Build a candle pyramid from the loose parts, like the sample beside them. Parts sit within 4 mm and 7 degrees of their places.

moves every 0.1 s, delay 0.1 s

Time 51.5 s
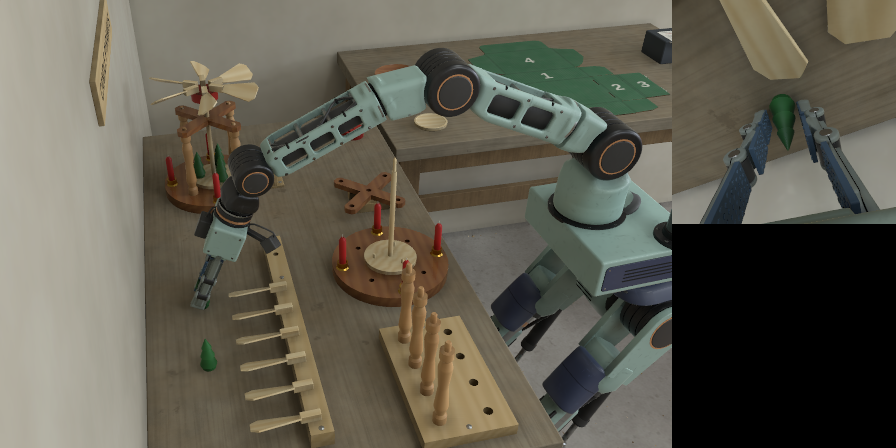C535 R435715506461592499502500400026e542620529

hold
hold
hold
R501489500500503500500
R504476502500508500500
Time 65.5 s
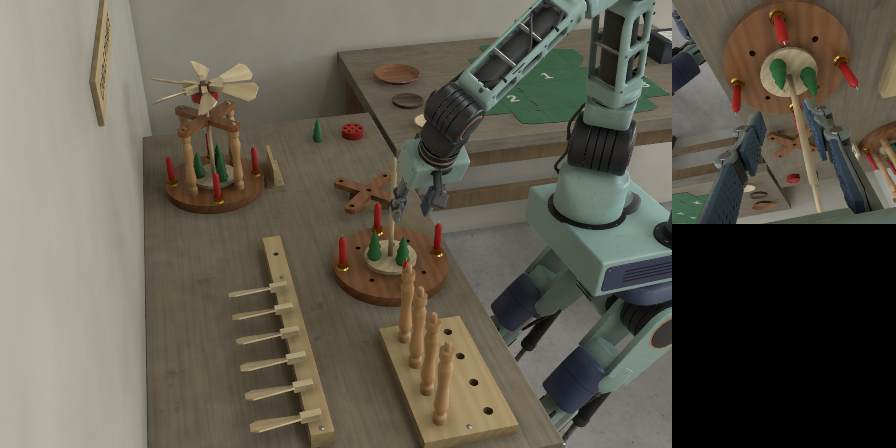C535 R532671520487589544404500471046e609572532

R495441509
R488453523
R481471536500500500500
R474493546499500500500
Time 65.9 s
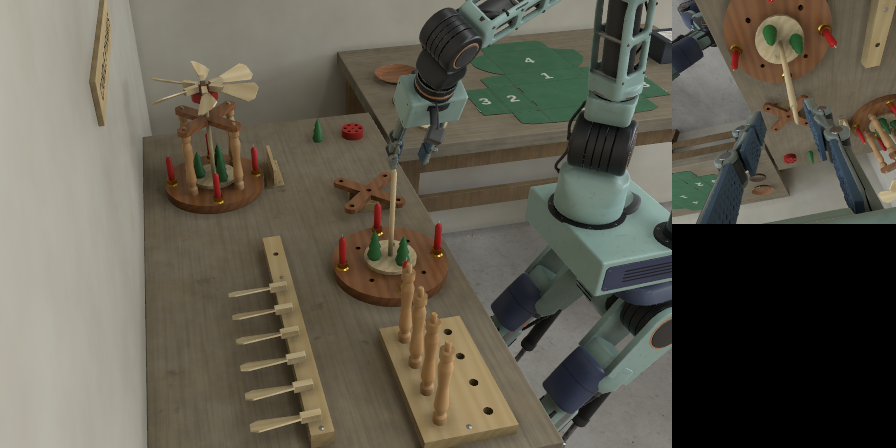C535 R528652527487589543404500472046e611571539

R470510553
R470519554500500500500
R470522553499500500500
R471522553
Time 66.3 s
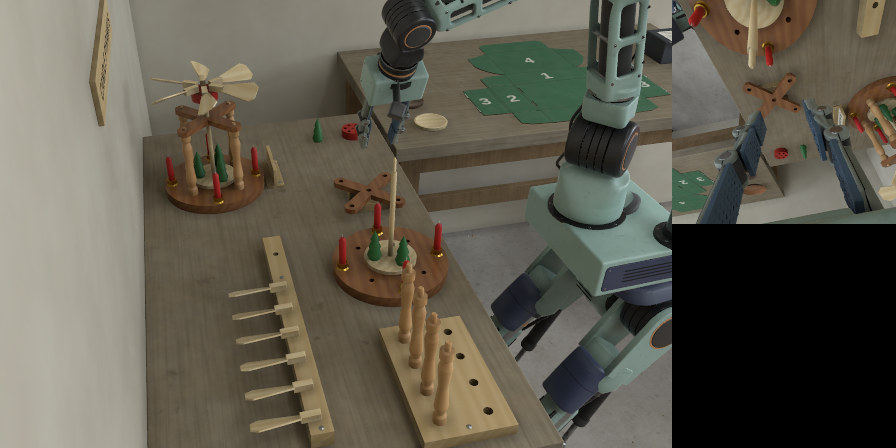C535 R516656549488590541404500472046e608571540

R470523554499499500500
R471523554
R472523556499500501500e465512491
R475523556
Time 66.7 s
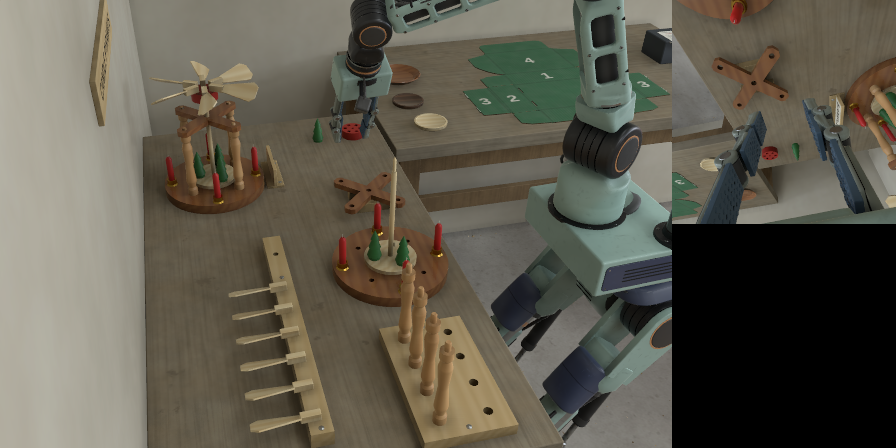C535 R503666572490591539404501472046e596574535

R479523557
R483523559500499501500
R486523559499499501500
R490523561
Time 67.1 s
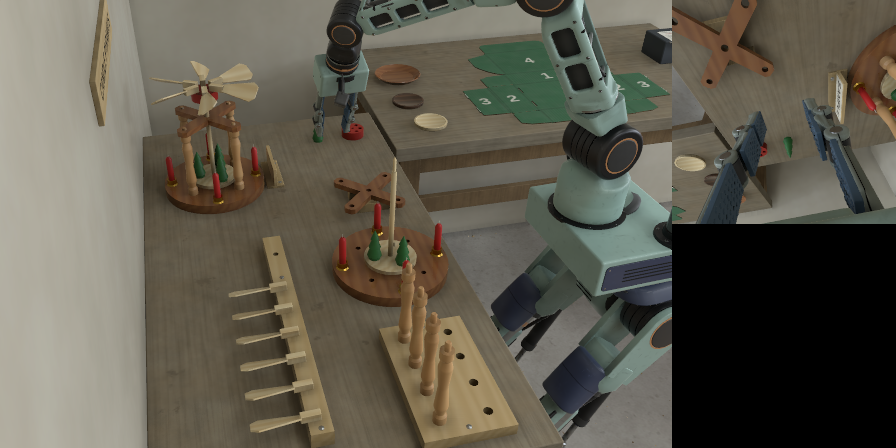C535 R495675597489592538404501472046e580581536

R492523561
R493523561
R493524561
R493524561
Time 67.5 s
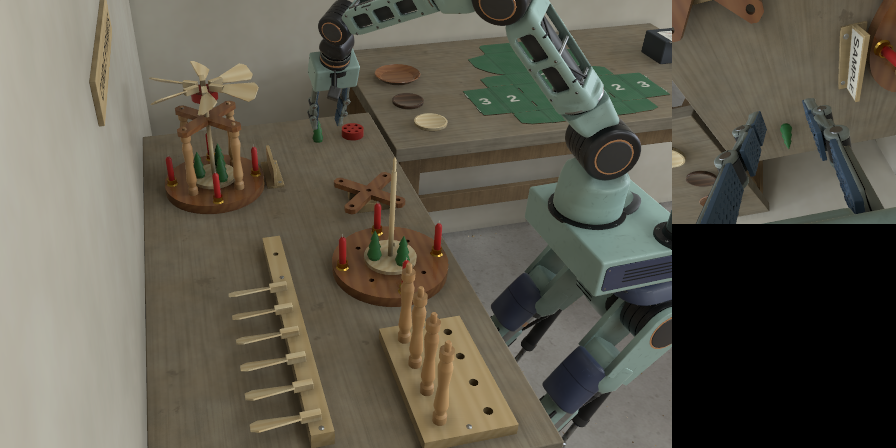C535 R491685624489592537404500472046e567588548

R494523561
R494522559
R494521555
R495518544
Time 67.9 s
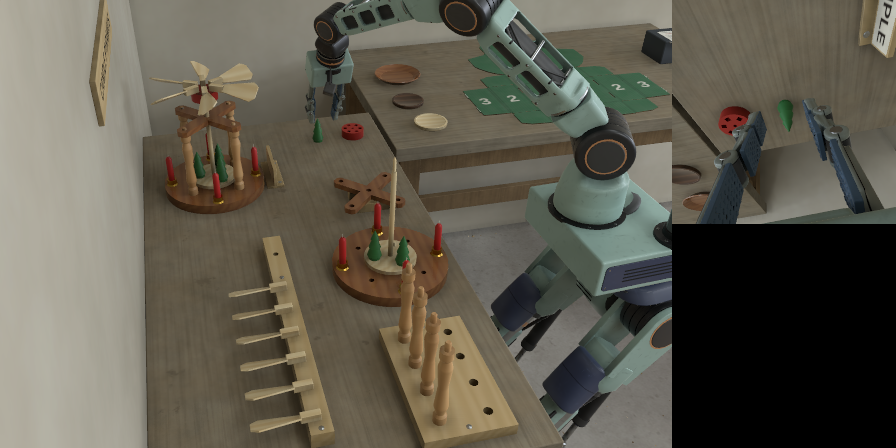C535 R489694649489592537404500472046e557599564

R496513531
R497507514
hold
R500500500
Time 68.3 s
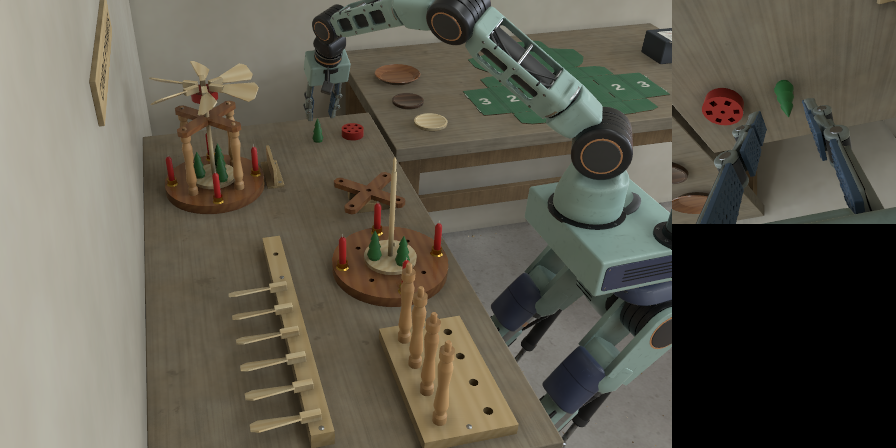C535 R487699660489592537404500472046e553607575

hold
R500502501
R498511503
R496522505
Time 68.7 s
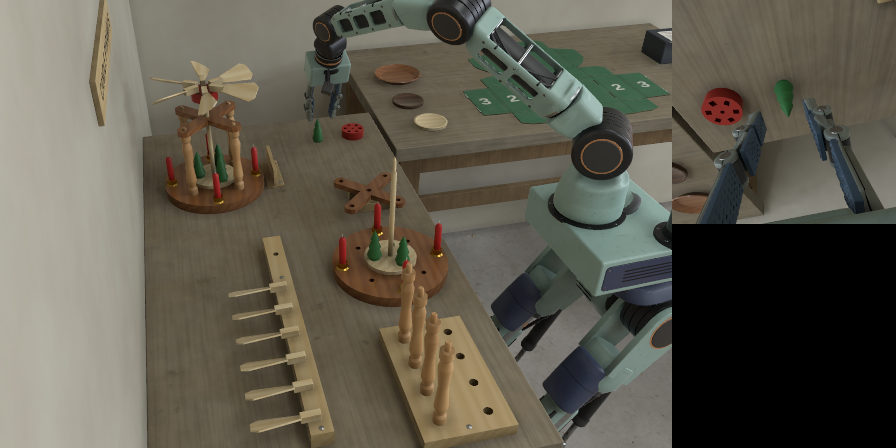C535 R487699661488592538404499472046e553607574

R495530509
R495530511
R497524510
R498516507
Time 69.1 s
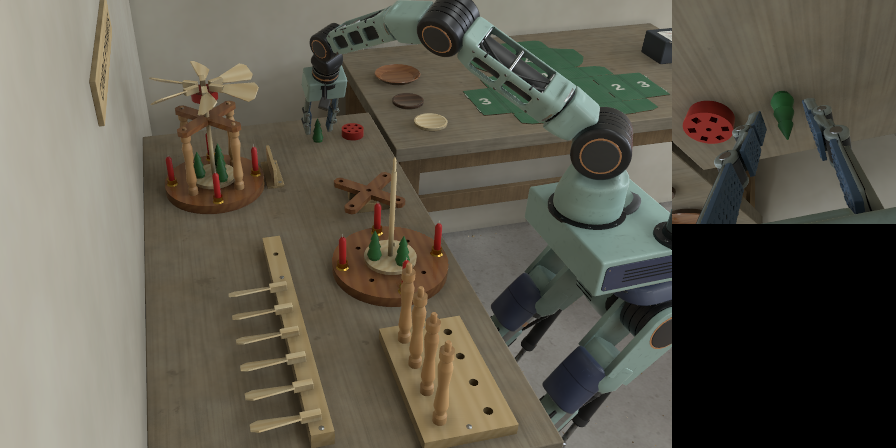C535 R485712665489592537404500472046e550614578

R499508503
hold
R500500500
R500500500500500500460
R500500500500500500460
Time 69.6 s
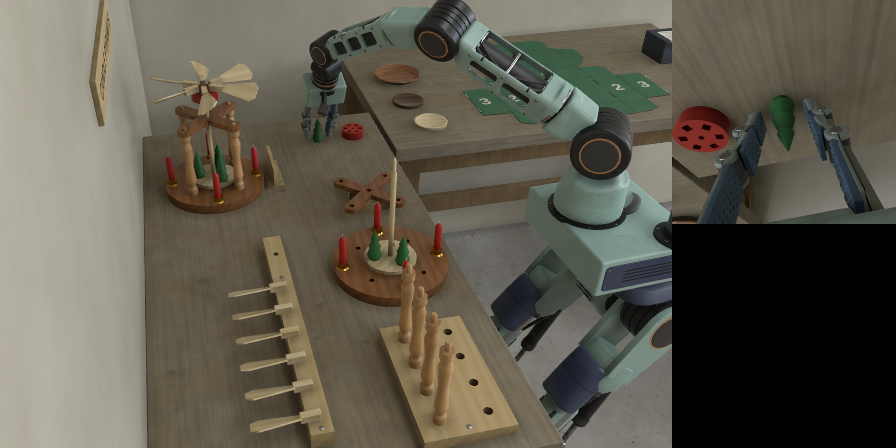C535 R485715666489592537404499472046e548617580

R500500500500500500460
R500500500500500500462
hold
R500500500
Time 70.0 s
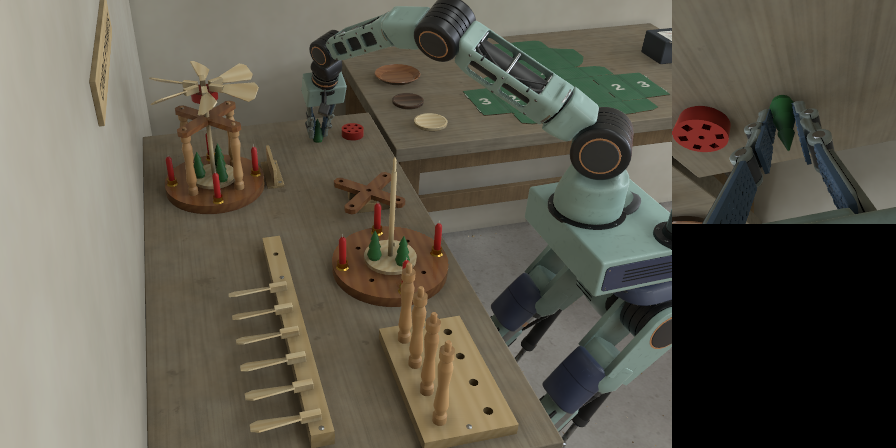C535 R485715666489592537404499472023e548617580

hold
hold
R501487499500497500500
R504474495500494500500
R513466482500488500500
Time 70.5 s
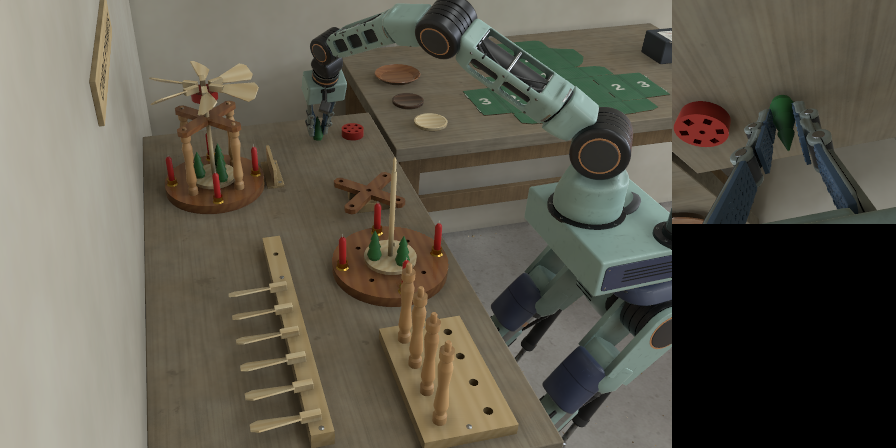C535 R485711666487592537405500469023e549616580

R522467468500482500500
R530474456500476499500
R534484449499473499500
R535492447499471499500
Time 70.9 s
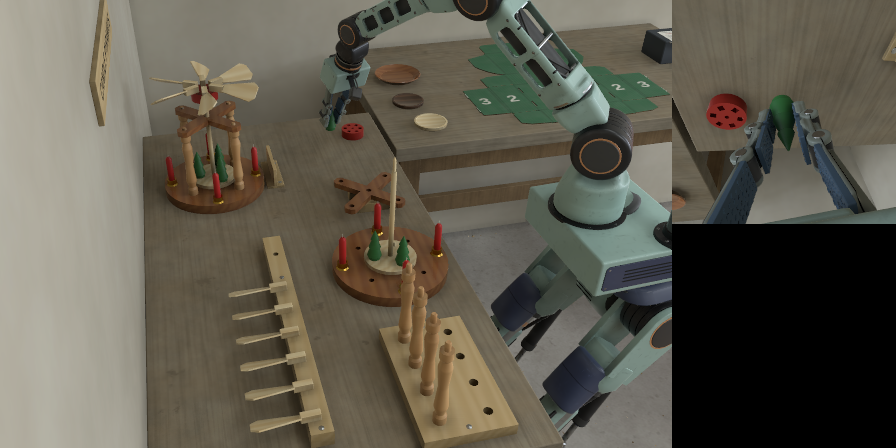C535 R495699650477591533418500442023e563595574

R536494446499469499500
R535495445499467499500
R534495443499466499500
R530495442499465499500
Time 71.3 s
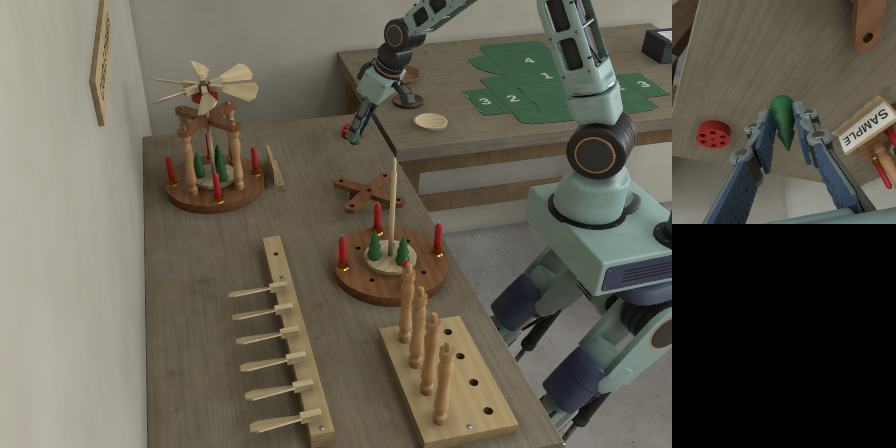C535 R511696627464591519454501411023e587579570

R525495440499464499500
R520494439498464499500
R517494436498464499500
R512494436499465499500
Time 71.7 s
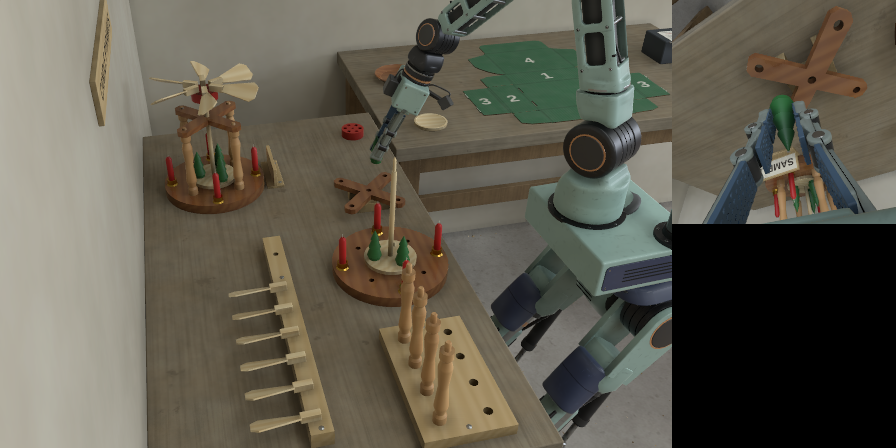C535 R523693597461592496512501401023e606572562

R508494435499465499500
R507494435499466500500
R507494434499468500500
R507495433498470500500
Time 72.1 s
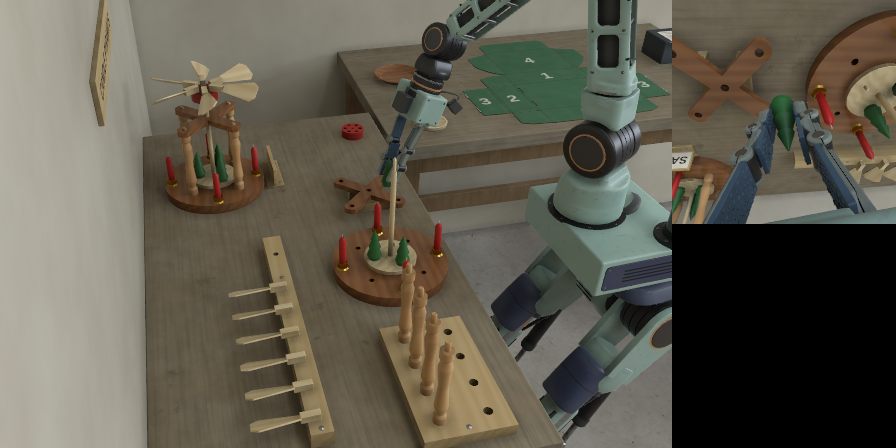C535 R526691572466592481553502415023e610571556

R505499436498472499500
R501511444499475499500
R497523455499480500500
R496528473499486500500
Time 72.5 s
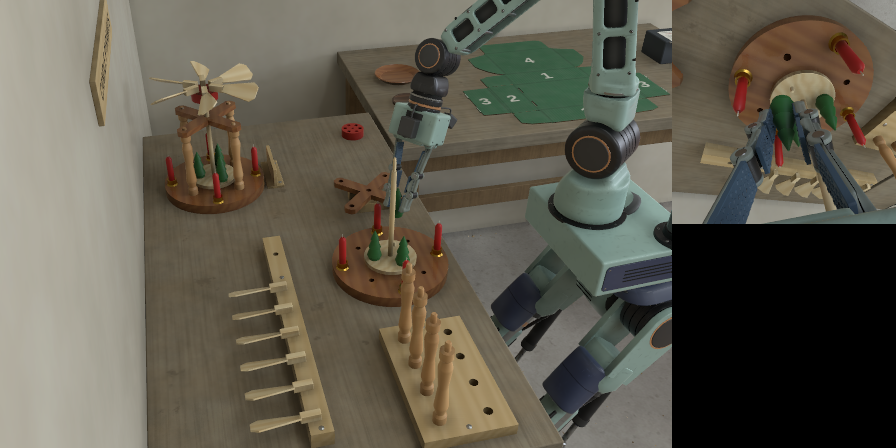C535 R528693547478593469582501443023e610571553

R497526488499491500500
R498515496
R499505499
R500500500
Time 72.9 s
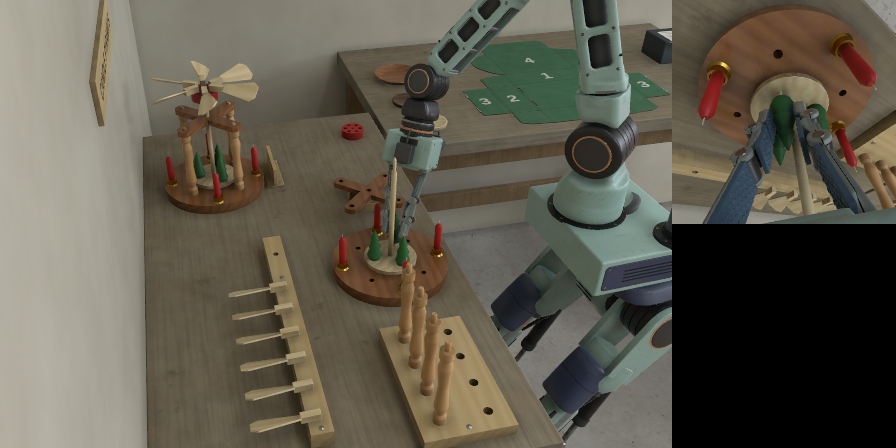C535 R527702542481592466588500452023e600573559

hold
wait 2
R500501501
R500503502
R501505502
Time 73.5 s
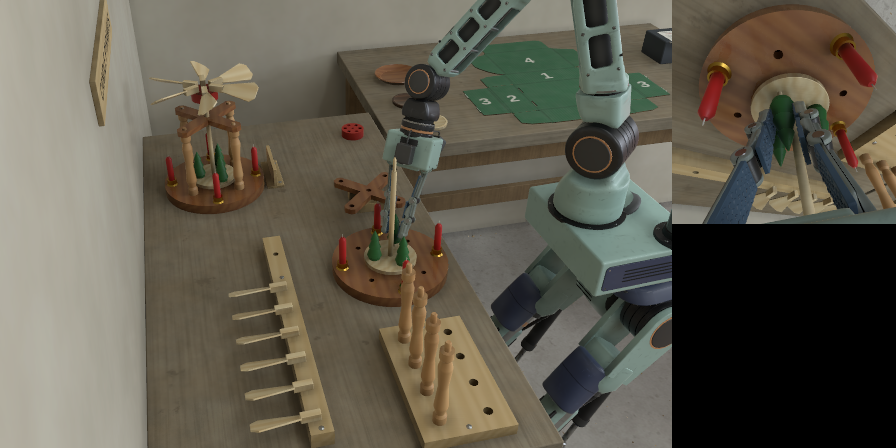C535 R527703542481592466588500452023e599573560

R501505502
R500505501
R500506500
R500506500500499500500
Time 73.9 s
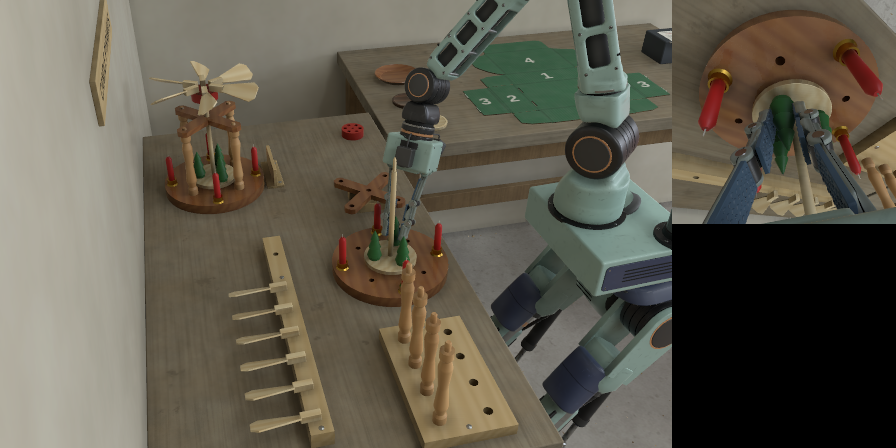C535 R527705542481592466588500452023e598574561

R500505500500498500514
R499503500
R500500500500500500500
hold
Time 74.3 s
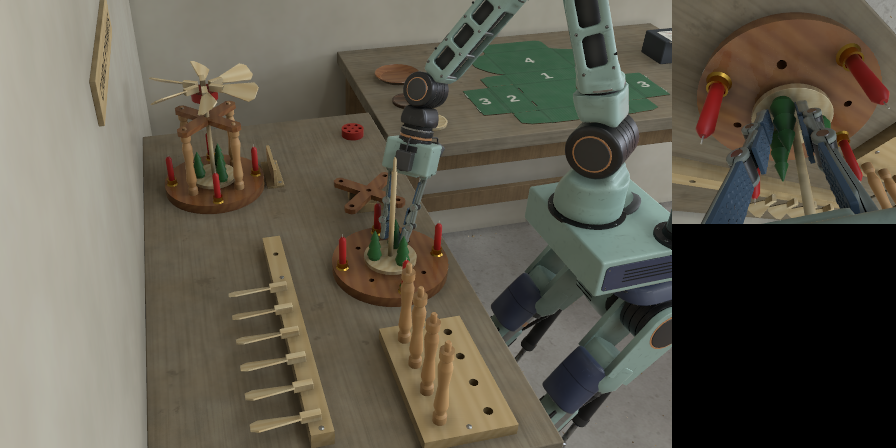C535 R527706542482592466588500453034e596574562

hold
hold
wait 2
R502490504
R504480507
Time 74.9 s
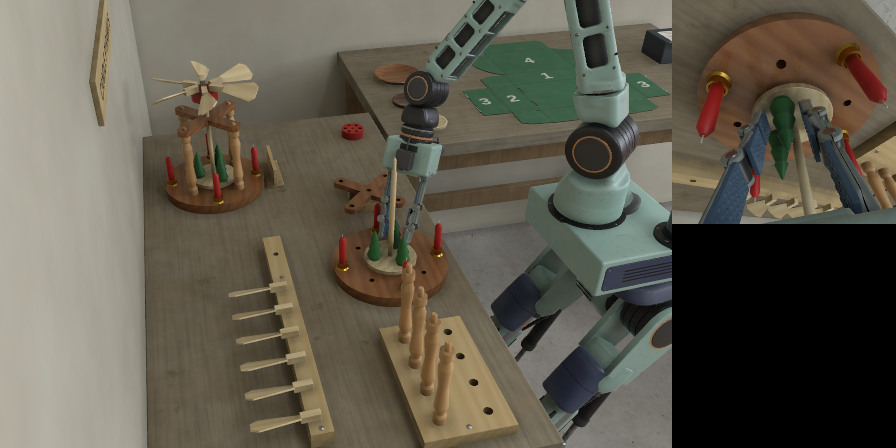C535 R527706542482592466588500453037e597574562

R505475509500499500500
R505471509500497500505
R504461508500489500500
R503450505500481500500
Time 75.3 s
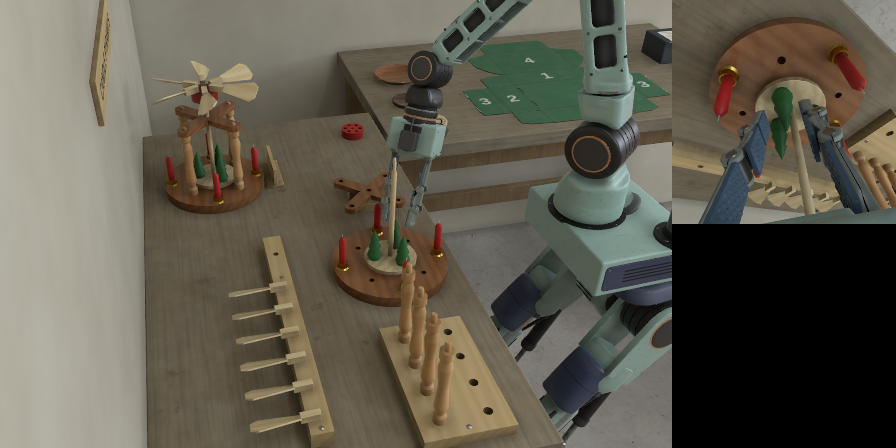C535 R529696546482592465589500455037e605572557

R502443502499474500500
R501439500499469499500
R501439498499467499500
R500440494499466499500
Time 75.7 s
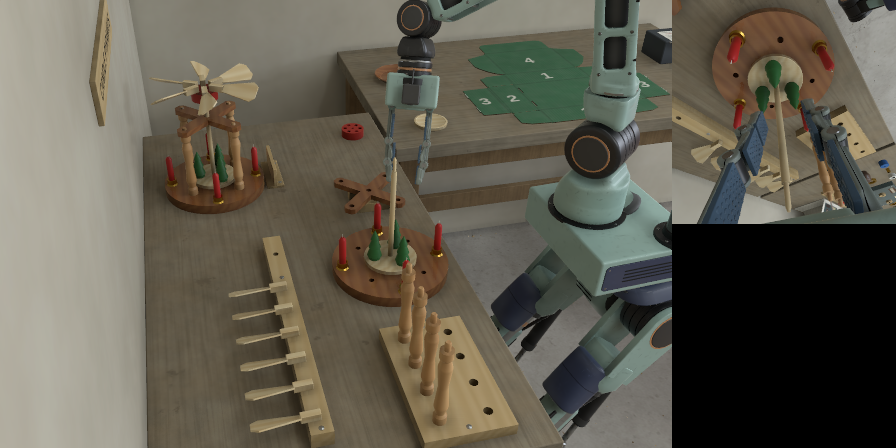C535 R530672547495592461599500489042e610571553

R499452483499469499500
R497466471499473499500
R495485457499475500500
R493503447499478500500
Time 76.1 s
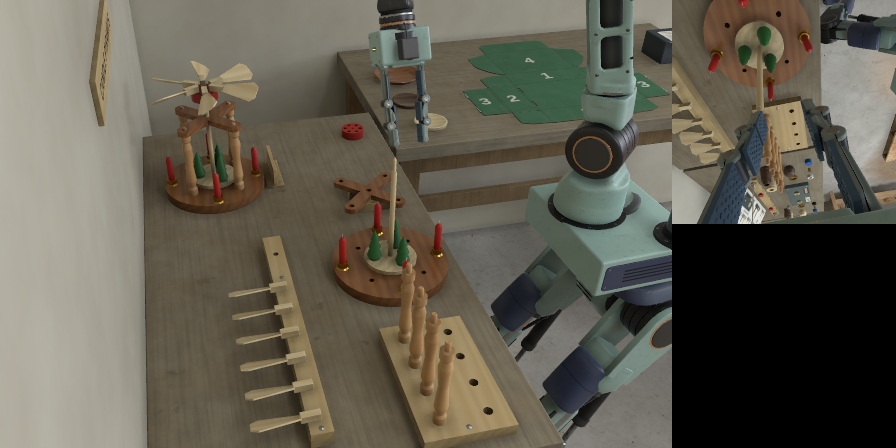C535 R530650541514592463594500534042e606571554

R492516443499487499500
R492522443
R492523443
R492524442
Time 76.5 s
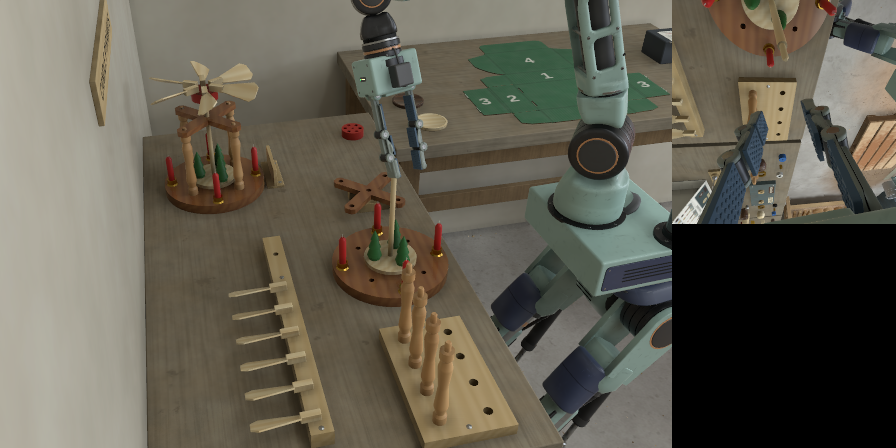C535 R527656514522591466585499553042e594574554

R492524444e474509497
R493522447
R494517459
R496512471
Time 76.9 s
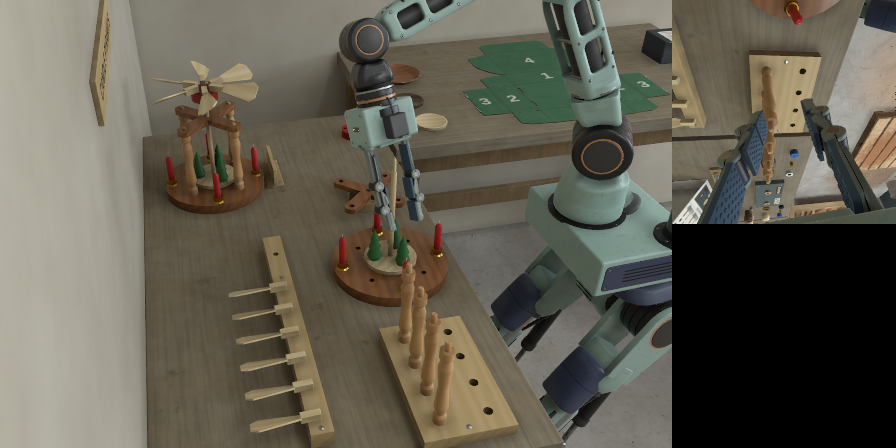C535 R524665493523591466585499553042e585577553

R497506486
hold
hold
R500500500
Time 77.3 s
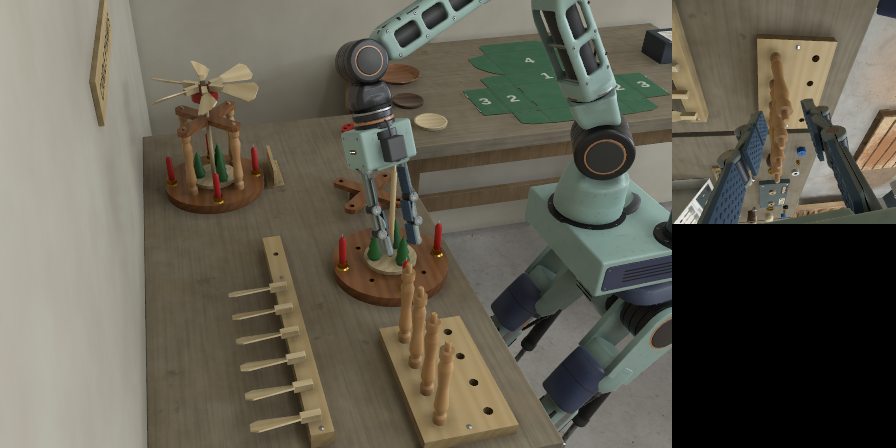C535 R523668486522591466585499553042e581579551

R500502499
R502512495
R504524491
R506532488
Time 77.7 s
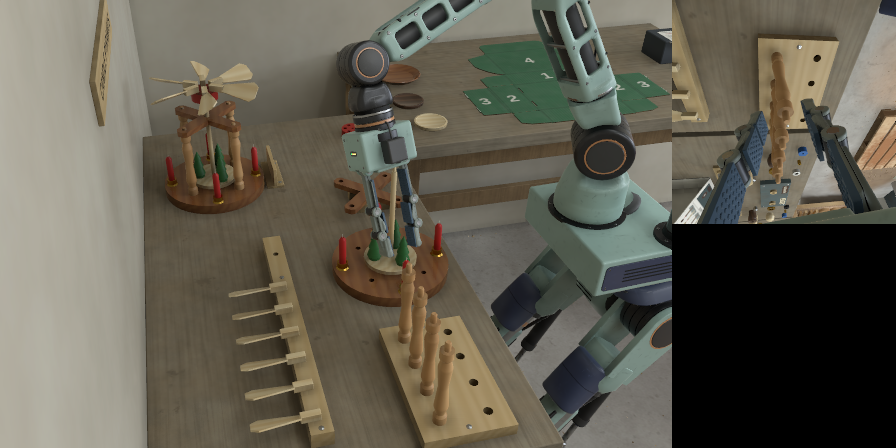C535 R523670485521591465585500552042e581579551

R507533487
R506527489
R504518493
R502509497
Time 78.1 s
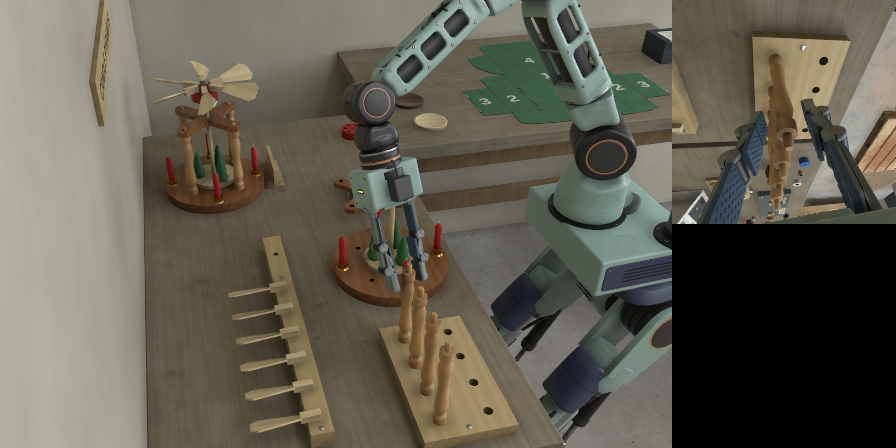C535 R526683479522591465585500553042e576582549

hold
hold
R500500501500500500460
R500500500500500500460
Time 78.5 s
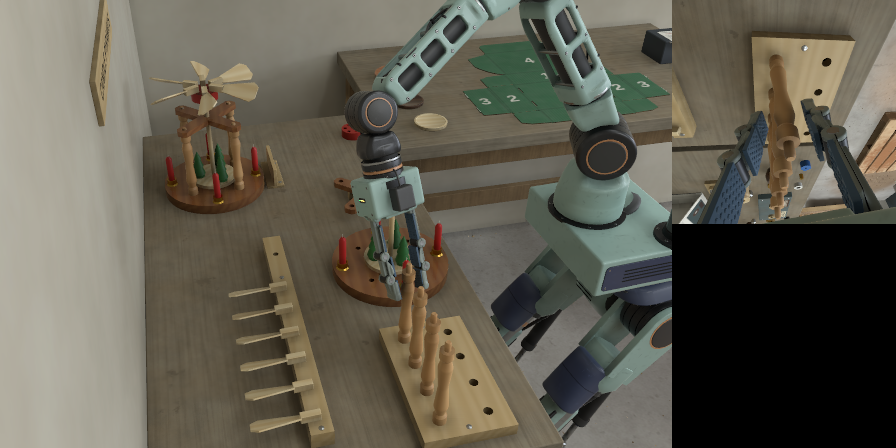C535 R527686479522591465585500553042e575582549

R500500500500500500460
R500500500500500500465
hold
hold
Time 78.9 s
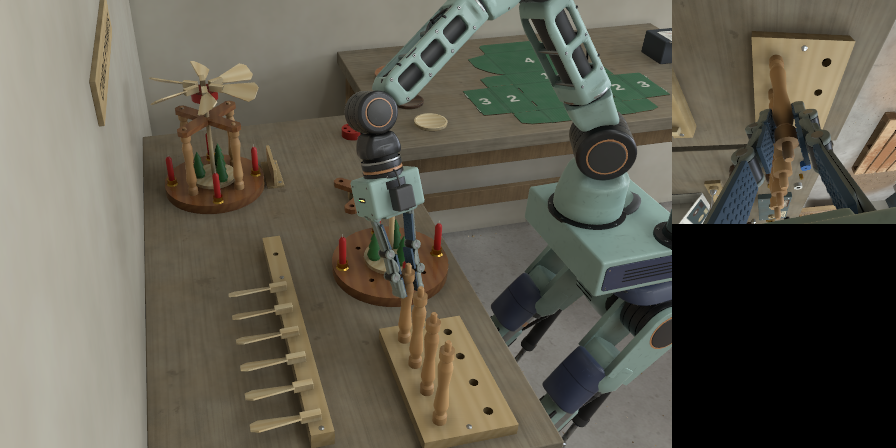C535 R527686479522591465585500553021e575582549

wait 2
R500489500
R501478501
R504471507
R509470515
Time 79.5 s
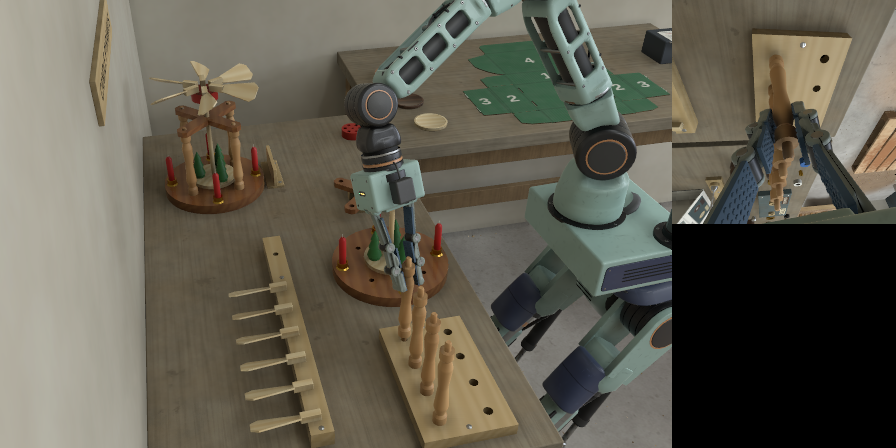C535 R527681479521591465585500552021e577581549

R517471530
R524474544
R526477552
R524479553
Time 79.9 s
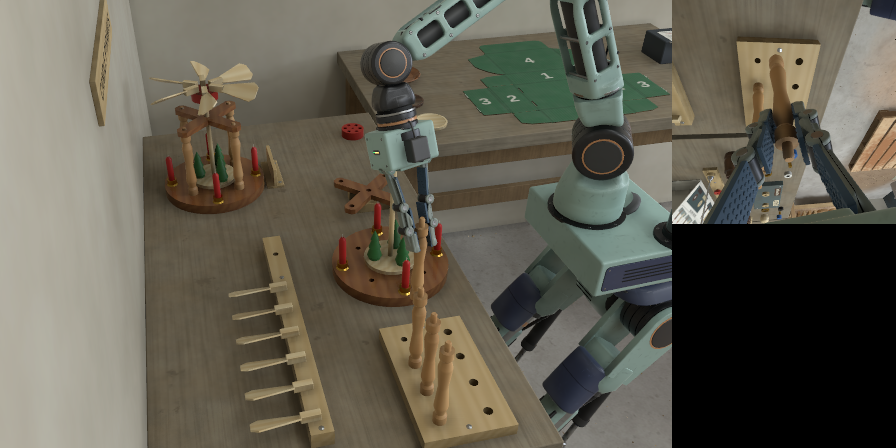C535 R533669491521591465585501552021e593574551

R519479556
R511479558
R501480559
R494481559
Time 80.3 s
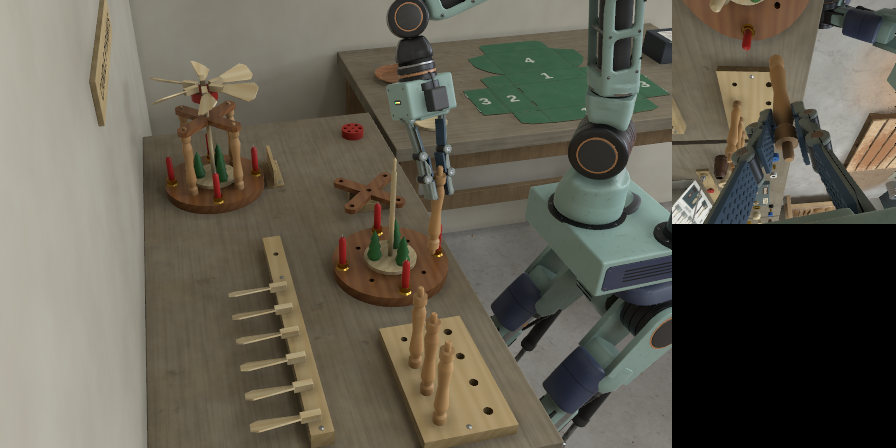C535 R541660515521591465585501552021e610570549

R488488559
R485497555
R486514546
R490531534
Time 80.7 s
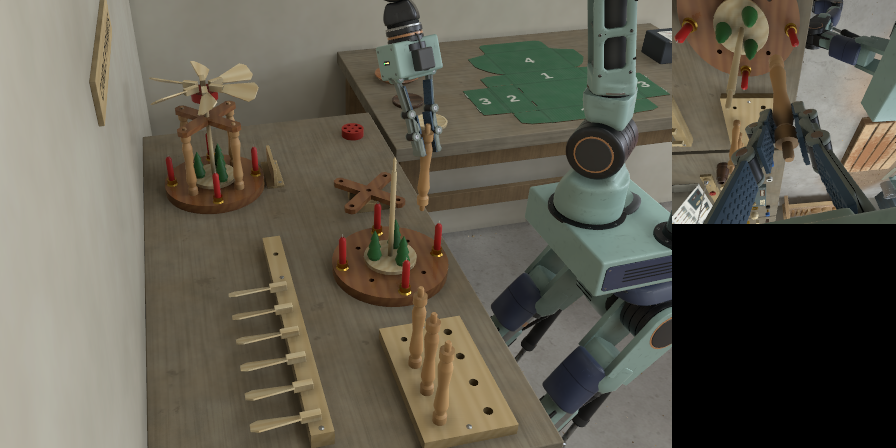C535 R537654540522591465585500552021e607571554

R494546519
R497553509
R499545503
R500531501
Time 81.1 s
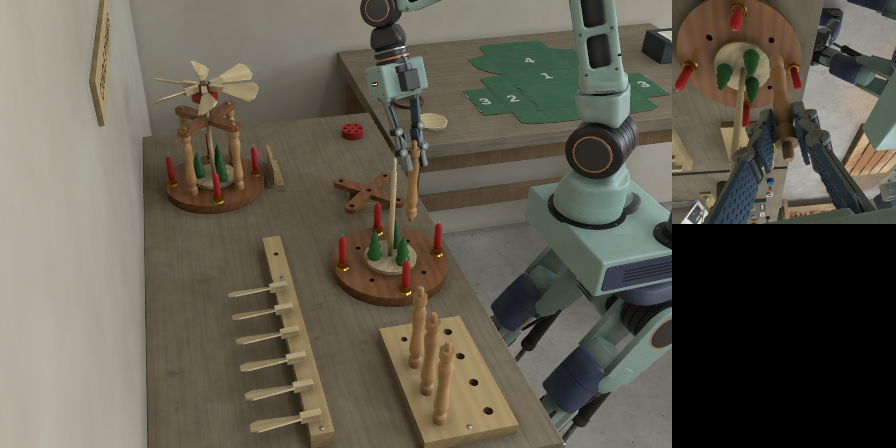C535 R534672550523591465585499553021e598574561

R500515500
R500504499
hold
R500500500
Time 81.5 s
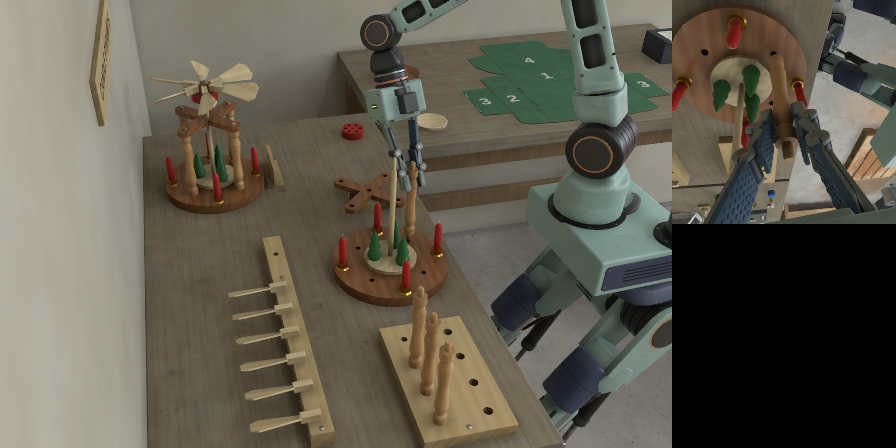C535 R534680550522591465585499553021e595575562

hold
R499501500
R498502500
R498504500
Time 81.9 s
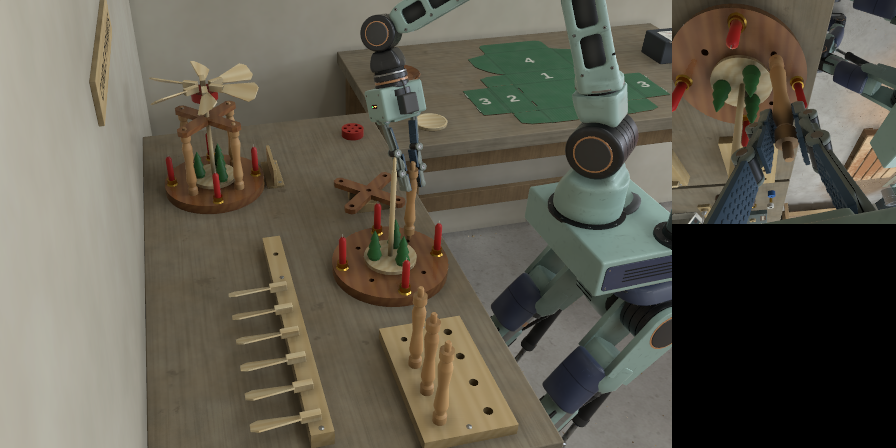C535 R534681550522591465585500553021e595575563

R499506500
R500506500
R500505500
R500505500
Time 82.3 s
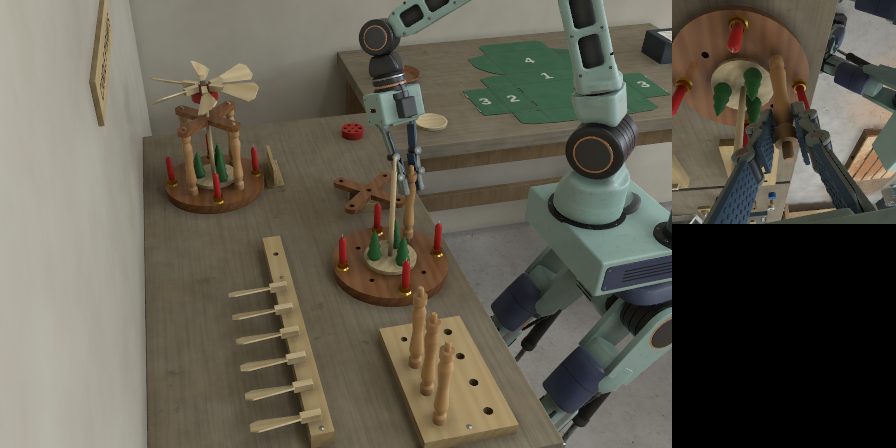C535 R533683550522591465585500553021e594575563

R500506500
R500506500
R500505500500500500515
R500503500
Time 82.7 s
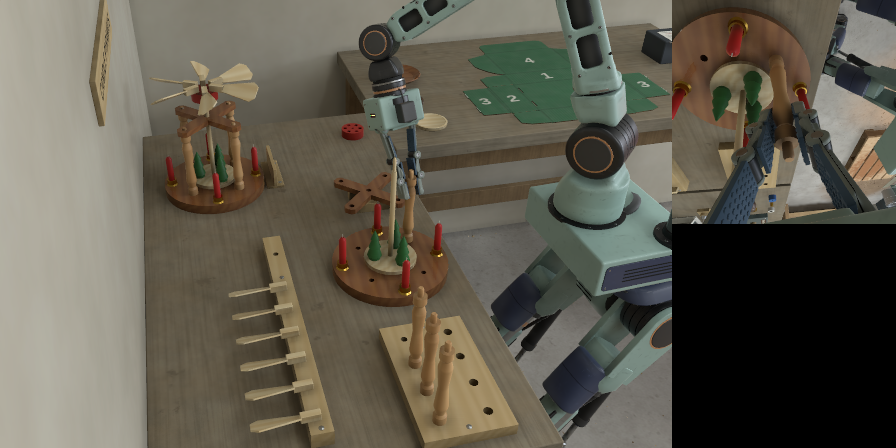C535 R533686550522591465585499553021e592576564

hold
hold
hold
hold
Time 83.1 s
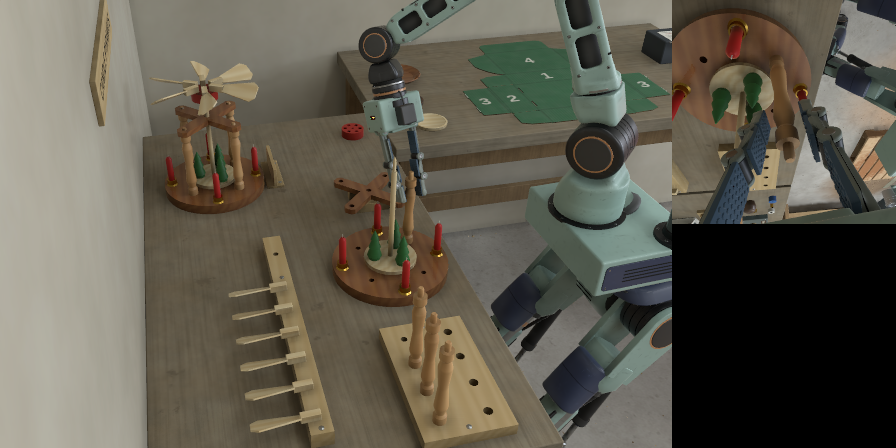C535 R533686550522591465585500553036e592576564

hold
R498491504
R496481507
R494476509
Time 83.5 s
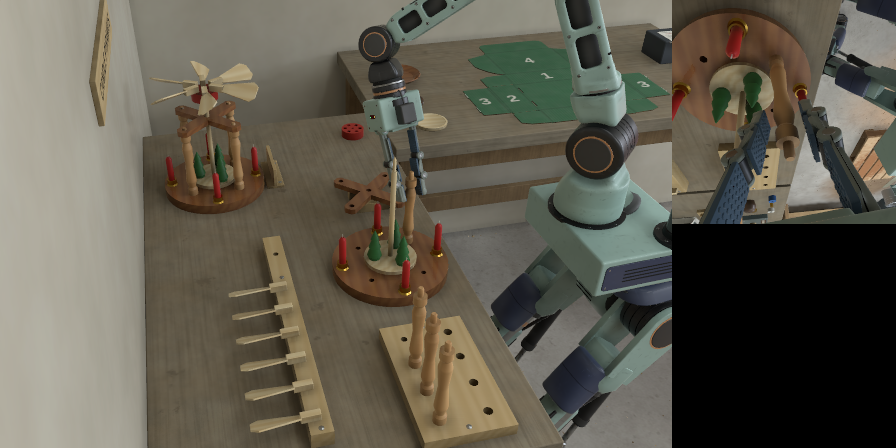C535 R533683551522591465585500553036e593576564

R494474509500499500500
R494468509501496501500
R495461508503491502506
R497453504505485503500
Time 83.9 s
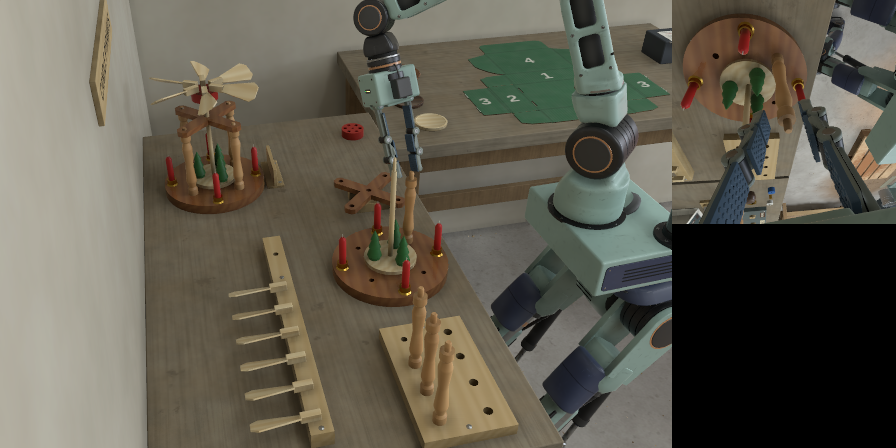C535 R530673555522592467584500555036e595575563

R499448498506481504500
R499456485505480505500
R499470471505480506500
R498488455505481506500
